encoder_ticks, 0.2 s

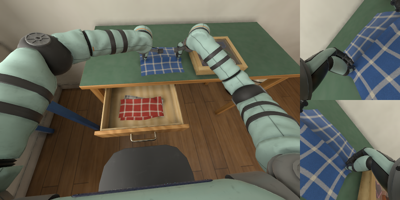R joints 60 42 -29 85 63 -92 63, 666 -224 827, -1 0 -100, 100 0 -1, 0, tips 12 39 104, 17 50 105, 4 48 105. L joints 103 22 -91 63 81 -70 95, 665 -29 826, -1 0 -100, -100 0 1, 0, tips 14 -37 102, 17 -50 104, 4 -46 105. Torso joints 163. Base. Head -5 50. Camera 187 -8 1255, 44 -6 -89, -9 -100 2
2732,2525,1715,3013,2770,1001,2766,0,12,39,104,17,50,105,4,48,105,3220,2302,1008,2766,2972,1247,3128,0,14,-37,102,17,-50,104,4,-46,105,163,0,0,2048,1991,2616

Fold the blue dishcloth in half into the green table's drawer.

2738,2527,1717,3015,2778,990,2769,0,15,57,97,17,38,101,3,43,102,3225,2307,1012,2773,2980,1239,3128,0,14,-47,98,17,-42,102,4,-40,103,163,0,0,2048,1990,2616
